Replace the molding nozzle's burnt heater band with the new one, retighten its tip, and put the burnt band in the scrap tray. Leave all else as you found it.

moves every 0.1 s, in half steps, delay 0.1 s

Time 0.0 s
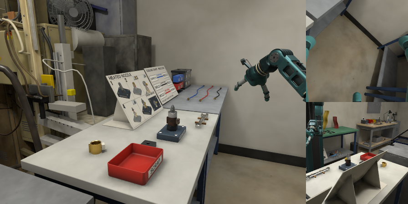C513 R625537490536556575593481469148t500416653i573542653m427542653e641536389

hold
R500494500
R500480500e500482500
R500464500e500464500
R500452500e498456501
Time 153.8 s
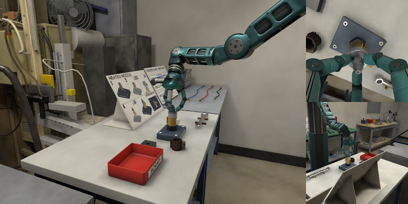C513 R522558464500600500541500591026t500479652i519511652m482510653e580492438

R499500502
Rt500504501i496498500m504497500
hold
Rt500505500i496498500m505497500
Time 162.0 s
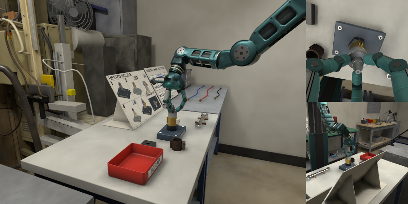C513 R522558464500600500565500576026t500479652i518511652m482511652e584498434

R499500502t500505500m504498500
Rt500505500i495497500m505497500
Rt500504500i499500500m504498500
Rt500505500m504498500
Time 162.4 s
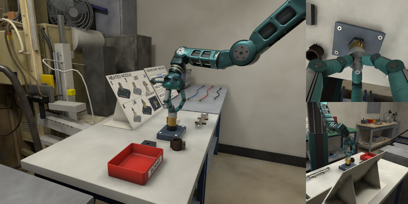C513 R522558464500600500565500576017t500483652i515509653m486508653e584498434

Rt500502499i496498498m503499498
Rt500506497i489494495m508495495
Rt500508495i485492492m512493493
Ri487492493
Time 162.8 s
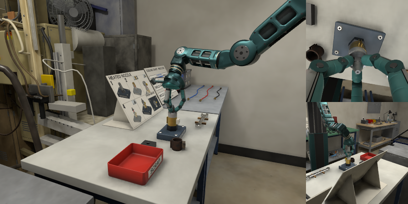C513 R522558464500600500565500576015t500485652i515508653m487508652e584498434

Rt500508496
R500498500500504500500
R500498500500512500500t500509496i487492493
R502500501500542500500m512493494
R502500501501578498500i486492493m513493493
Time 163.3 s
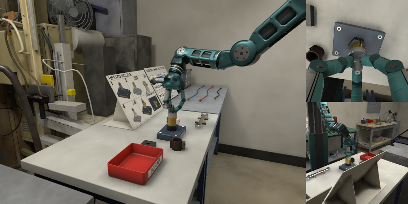C513 R522558464500600500568500573014t500485652i514508652m487507652e584498434

R503500499501602498500t500510495i486492492
R503500499500606500500t500511494i484491491m515492491
R502500501501576503500t500512494m515492491
R503498499502534501500m515492491
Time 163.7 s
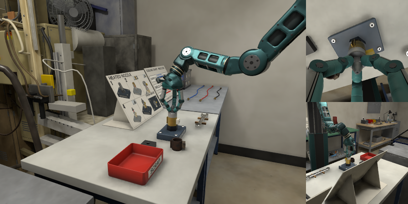C513 R522558464501600499599499516014t500485652i514508652m488507652e591507426

R503498499
hold
R502498501500500500500t500511495i485491492m514493492
Rt500505498i493496497m506497497
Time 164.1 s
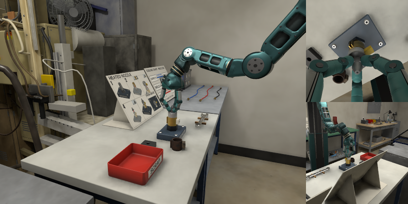C513 R522558464500600500600500501014t500485652i514508652m488507652e592508424

Rt500499500i501500500m499500500
hold
Rt500499500i501501500m499501500
Rt500498500i502501500m499501500
Rt500497500i503502500m497502500
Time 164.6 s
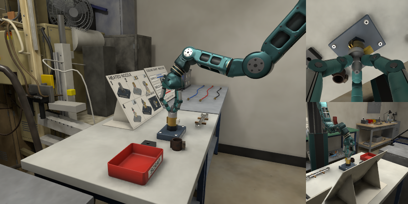C513 R522558464500600500600500501018t500483652i515509653m486508652e592508424

Rt500491500i507504500m493504500
Rt500493500m493504500
hold
hold
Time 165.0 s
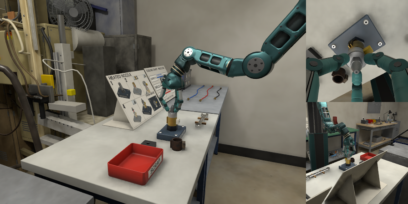C513 R522558464500600500600500501031t500475653i521512653m480511652e592508424

hold
R501482498t500499500m499501500
R503464499502500501500t500494500i506503500m494503500
R512454511507502505500t500489500i510506500m490506500
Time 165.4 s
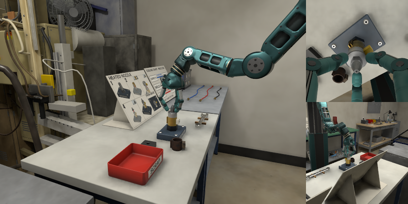C513 R522557464500600500600500501035t500474652i522513653m478513652e592508424

R526454523512506511500
R541464536519510518500
R556478546523512523500t500498500
R567492558525512524500
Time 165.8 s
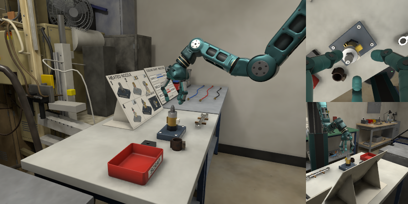C513 R527548469492599509600508497056t500463652i532518653m468518652e597511423

R572502564523514523500
R576512569517516521500
R576522572510516517500
R575530574502516508500
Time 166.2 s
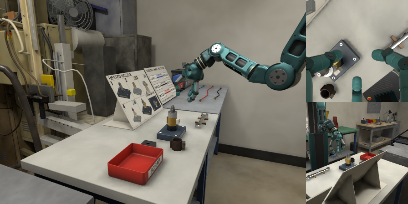C513 R541547483477594525596527489058t500463653i532519653m468519652e612517417

R572536572493516500500
R568540571486516493500
R564546569479514485500
R557550561474514482500
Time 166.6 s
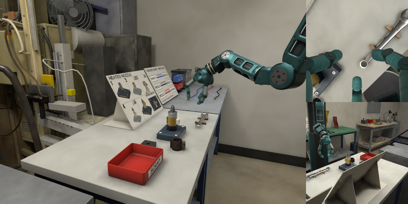C513 R557555498478594524593528477058t500463653i532519653m468519652e616517423

R548552553473514479500
R539554542474512477500
R531550533476510479500
R517532517485506487500
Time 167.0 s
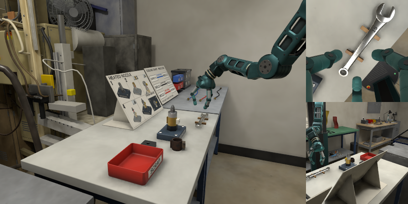C513 R568566510494600506593508465058t500463653i532519653m468519652e612509438

hold
R501500498
hold
hold
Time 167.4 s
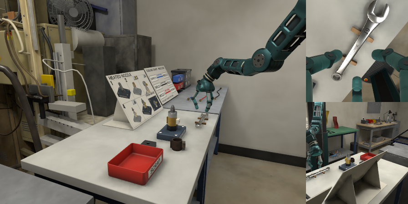C513 R570570512500600500592500462058t500463653i532519653m468519652e611505444

hold
hold
hold
hold
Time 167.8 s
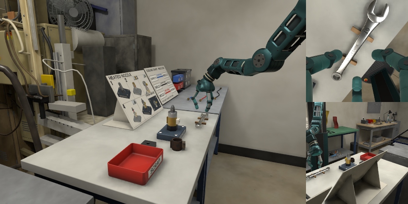C513 R570570512500600500592500462058t500463653i532519653m468519652e611505444

R500502500
R500510500e499508502
R499520502e499520502
R500528500e498528499
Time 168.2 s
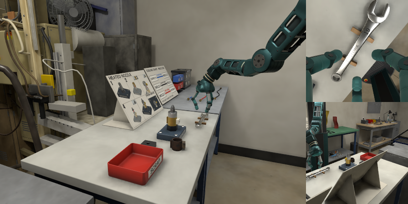C513 R570572512500600500592500462058t500463653i532519653m468519652e611505444

R500522500e498524499
hold
hold
hold
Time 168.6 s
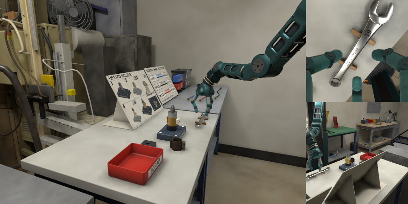C513 R570575512500600500592500462058t500463653i532519653m468519652e611510444

hold
hold
Rt500497500i496498501m504498501
hold
Ri496498501m504498501
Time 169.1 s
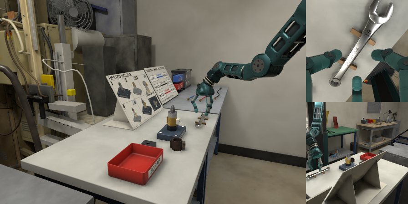C513 R570575512500600500592500462057t500461653i531518653m469518653e611509444

Rt500499500i496498501m504498501
Ri496497501m504498501
Ri495497501m505497501
Ri494497500m505497500
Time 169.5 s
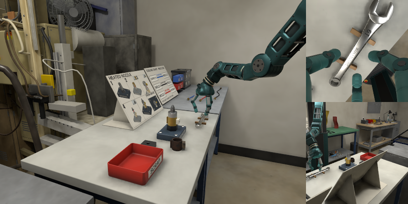C513 R570575512500600500592500462051t500460653i526515655m474515654e611509444

Ri493496499m506496499
Ri493496498m507496499
Ri493496498m507496499
Ri494497499m506496499
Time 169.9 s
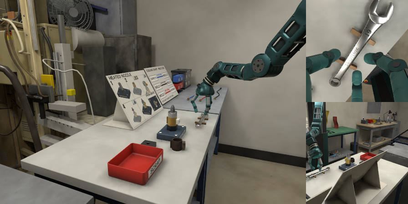C513 R570575512500600500592500462039t500460653i519511654m481511654e611509444

Ri496498499
R500504500
R504522498501502498500
R507540497
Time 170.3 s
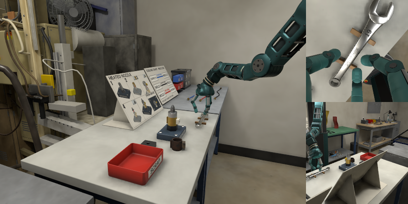C513 R570576512500600500592500462032t500460653i514508652m486508653e611509444

R507544497500502500500
R502534501500502500500
R499526502
R496518502
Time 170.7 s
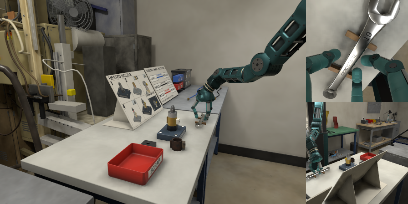C513 R571584512500600500592500460032t500460653i514508652m486508653e610509445

R497508501
hold
hold
Ri499499500
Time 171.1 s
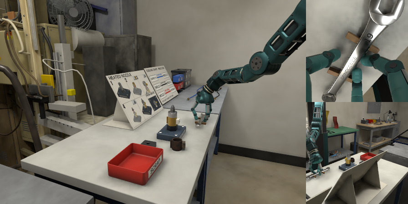C513 R571586512501600500592500460032t500460653i514508652m486508653e610508446

Rt500509500
Rt500505502
Rt500506502
Rt500507501
Rt500508501
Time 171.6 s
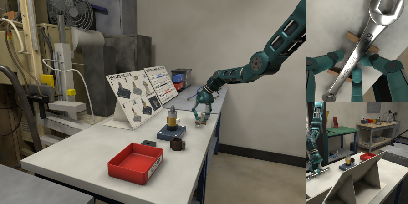C513 R571586512500600500592500460027t500467654i514508653m486508653e610508446

Rt500509500
Rt500510499
Rt500511498
Rt500512497
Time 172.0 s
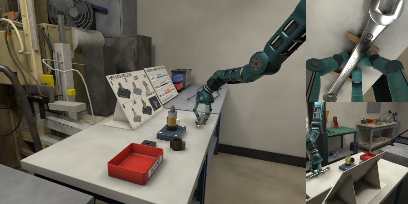C513 R571586512500600500592500460022t500475655i514508653m486508653e610508446

Rt500512497i499499499m501499499
Ri498499498m502499498
Rm503498498
Ri497498498m504498498
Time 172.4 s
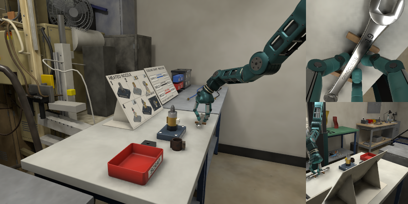C513 R571586512500600500592500460021t500477656i514508652m485508652e610508446

hold
R500494500
R500486500
R499476502
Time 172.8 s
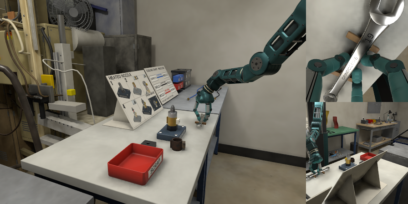C513 R571585512500600500592500460021t500477656i514508652m486508652e610508446

R500472500
R500480500
hold
hold
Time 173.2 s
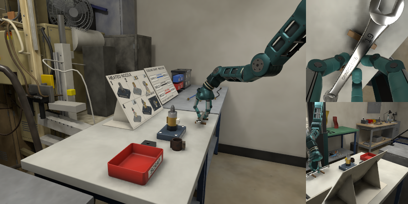C513 R571581512500600500592500460021t500477656i514508652m486508652e610509445

hold
R500498500
R500490500e500490500
R501478498e500478500
R500470500e500470500
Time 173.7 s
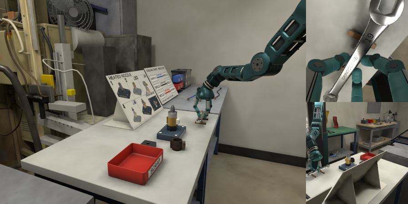C513 R571580512501600500592500460021t500477656i514508652m486508652e610508445

R500478500e500476500
R500490500
hold
hold
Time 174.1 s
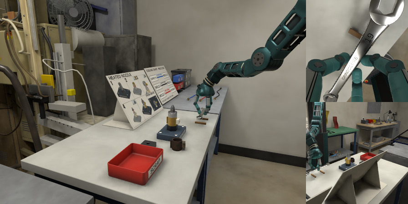C513 R571576512500600500592500460021t500477656i514508652m486508652e610504445

hold
R496488481507490507500
R491476460516478516500
R490474447522474518500
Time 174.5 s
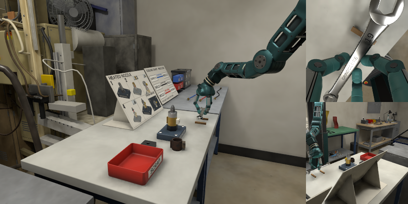C513 R570575510497600503594504465021t500477656i514508652m486508652e611506443

R489474449523472516500
R488478448520472514500
R486480449520472514500
R484480445519472511500
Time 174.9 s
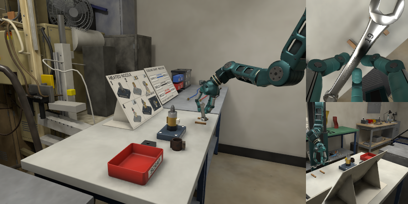C513 R567570499483597517597519487021t500477656i514508652m486508652e617515427

R484480443519470508500
R483480437518468505500
R482480434518468503500
R481480433513466499500
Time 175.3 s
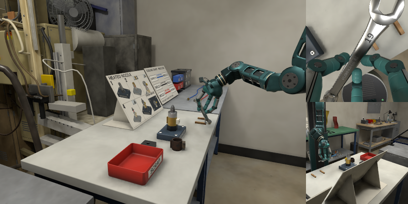C513 R564565486473593526596525512021t500477656i514508652m486508652e622520414

R479480432507464493500
R478482434502464489500
R479484435499466487500
R480484438495468487500
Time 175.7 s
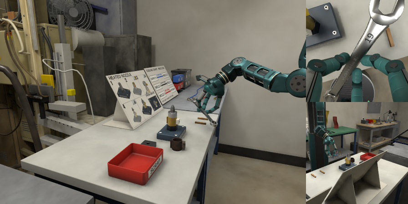C513 R559561472471593524591518538021t500477656i514508652m486508652e623521407

R480486440490468483500
R481486443487468484500
R481490446484470484500
R482492449481470485500
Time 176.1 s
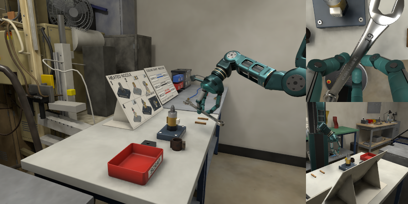C513 R556559458478597512581511558021t500477656i514508652m486508652e620521409

R482496451481472485500
R483498454483474486500
R487502459484476489500
R493502475488486492500
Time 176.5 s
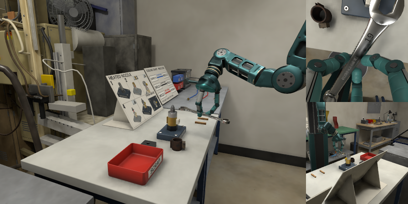C513 R552558447489599496569511572021t500477656i514508652m486508652e614519413

R497500491
hold
R502498501499500502500
hold
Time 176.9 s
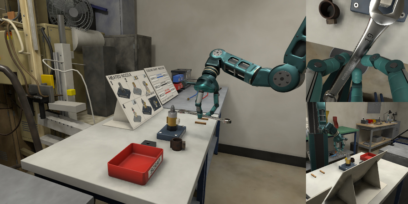C513 R552559445491599492566512574021t500477656i514508652m486508652e612518415

hold
R489500505503502499500
R479500510507502497500
R475500512
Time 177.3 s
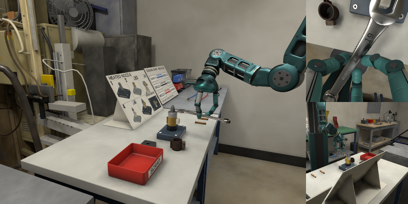C513 R550559446491599493567511574021t500477656i514508652m486508652e611518415

R476500510
R482498509
R487498508
R492498504
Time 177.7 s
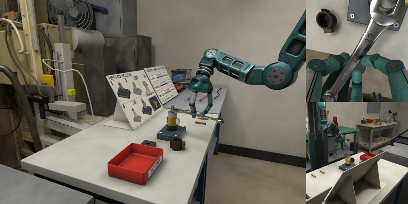C513 R546559448492600495567509574021t500477656i514508652m486508652e608516418

hold
hold
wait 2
R492498504
R485498507
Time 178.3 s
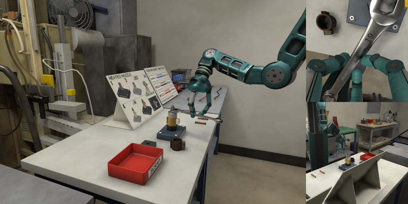C513 R545559448492600495567509574021t500477656i514508652m486508652e607516418

R484498509
R487500508
hold
R497498501
